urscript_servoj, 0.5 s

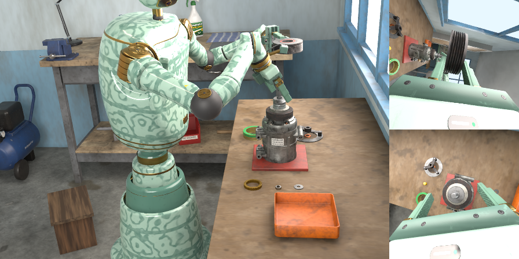R joints 81 32 -61 114 99 -111 -104, 522 -78 248, 42 26 -87, 54 -84 0, 106. L joints 13 51 20 99 155 -81 49, 484 356 313, 48 -88 3, -1 2 100, 39. Torso joints 293. Base. Camera 680 -1615 797, -27 88 -40, 96 26 -7
servoj([1.4183, 0.5621, -1.0685, 1.9941, 1.7293, -1.9374, -1.8197]) # right
rq_move(10) # right
servoj([0.2291, 0.8839, 0.3440, 1.7299, 2.7093, -1.4143, 0.8595]) # left
rq_move(165) # left
set_torso([0.293])
set_base([0.000, 0.000, 0.0000])

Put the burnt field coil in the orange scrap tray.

servoj([1.4173, 0.5638, -1.0682, 1.9968, 1.7292, -1.9370, -1.8190]) # right
servoj([0.2210, 0.8652, 0.3588, 1.7398, 2.7213, -1.4072, 0.8493]) # left
rq_move(189) # left
set_base([0.000, 0.000, -0.0001])
